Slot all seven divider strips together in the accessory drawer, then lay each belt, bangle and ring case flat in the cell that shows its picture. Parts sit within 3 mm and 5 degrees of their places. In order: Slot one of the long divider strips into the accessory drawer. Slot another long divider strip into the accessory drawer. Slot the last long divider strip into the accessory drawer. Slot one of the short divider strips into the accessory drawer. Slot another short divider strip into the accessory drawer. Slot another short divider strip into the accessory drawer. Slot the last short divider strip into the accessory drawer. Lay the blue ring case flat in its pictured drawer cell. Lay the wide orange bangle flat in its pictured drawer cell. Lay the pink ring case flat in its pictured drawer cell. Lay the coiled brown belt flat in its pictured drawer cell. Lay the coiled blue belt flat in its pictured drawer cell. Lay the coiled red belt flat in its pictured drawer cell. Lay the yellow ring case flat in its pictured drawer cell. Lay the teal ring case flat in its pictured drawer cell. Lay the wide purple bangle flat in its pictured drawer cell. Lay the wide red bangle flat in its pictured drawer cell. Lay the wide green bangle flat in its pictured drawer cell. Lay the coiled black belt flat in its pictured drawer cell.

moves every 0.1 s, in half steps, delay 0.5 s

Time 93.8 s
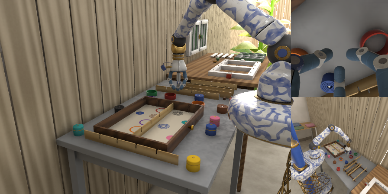C519 R546591566499600498515502599025t500480647i517510647m482511646e571480506

R518526535502514500500
R508518515
hold
hold
hold
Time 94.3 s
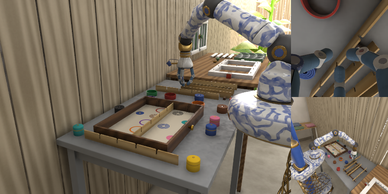C519 R557594589500600498546502589025t500480647i517510647m482511646e574492518

hold
R500516500502500500500t500501500i499499500m502499500
R502532500t500503499i496497498m504497498
R502536500502500500500t500501500i499499500m501499500
R500528500
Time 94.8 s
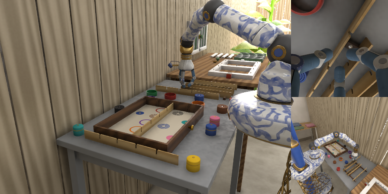C519 R559597592500600499549501587025t500480647i517510647m482511646e575496522

R500516500
hold
hold
Rt500502500i498499500m502499500
Rt500505500i496497500m504498500
